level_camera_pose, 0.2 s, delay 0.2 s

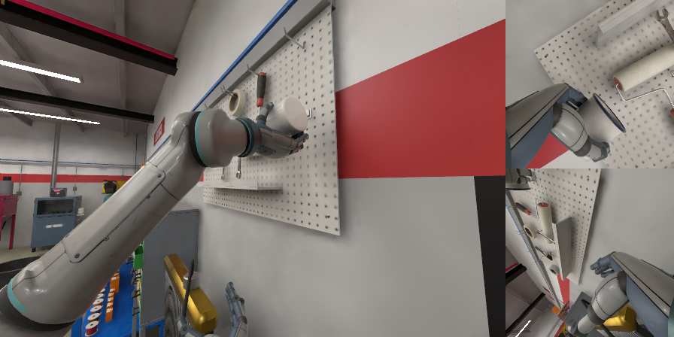R -92 253 401, -69 -37 62, 71 -17 68, 93, tips 16 -10 122, 22 103 119, 4 105 123, -13 105 120, -28 102 98. L 67 -136 409, 41 -75 51, -61 -64 -46, 74, tips 17 -2 123, 21 -92 122, 3 -91 123, -12 -89 119, -28 -92 103. Head -6 -5. Camera 866, 0 -8 100, 100 0 0
R477563350431463562571483568093t500500500i500500500m500500500r500500500l500500500 L517466352541425551439436454074t500500500i500500500m500500500r500500500l500500500 E500500

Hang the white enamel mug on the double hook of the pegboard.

Rt499499500r500501500 L520468356534414539432449447060t500461492i499521501m500517498r501506500
